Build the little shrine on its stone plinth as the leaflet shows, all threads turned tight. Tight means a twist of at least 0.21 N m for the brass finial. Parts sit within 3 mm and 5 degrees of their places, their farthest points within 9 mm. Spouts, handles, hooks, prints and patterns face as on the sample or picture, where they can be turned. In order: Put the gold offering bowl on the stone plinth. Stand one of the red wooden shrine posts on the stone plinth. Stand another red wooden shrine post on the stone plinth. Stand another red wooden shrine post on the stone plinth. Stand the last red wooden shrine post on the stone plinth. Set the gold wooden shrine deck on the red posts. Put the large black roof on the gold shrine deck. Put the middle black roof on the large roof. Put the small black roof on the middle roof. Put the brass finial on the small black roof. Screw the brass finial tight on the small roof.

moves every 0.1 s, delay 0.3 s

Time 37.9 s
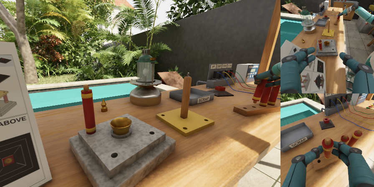C516 R621519373507555583600500491016t500484644i512516646m488518646e628512254 L442485283566553553563500422063t500541645i512460647m488461646e367484194 E486516

R451491476499487500500e502502492
R450492478500487500500
R449493479500487500500
R449496480499487500500
R449495482500487500500
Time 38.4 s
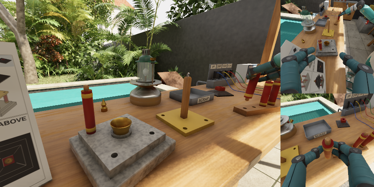C516 R593512358487554583599499516016t500484644i512516646m488518646e631512248 L442485283566553554563500422063t500541645i512460647m488461646e367484193 E486516

R448495483500487500500e493504511
R447496484500488501500
R447497484500488501500
R447497485500487500500
R447498486499487500500
